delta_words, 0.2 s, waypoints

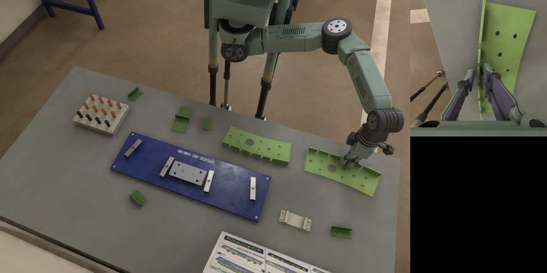R 481 933 434, -1 100 0, -43 0 -90, 18. Base. Camera 1823, -3 87 50, 100 3 0

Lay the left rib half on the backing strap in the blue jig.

R down 5 tipaway 0 B500500500
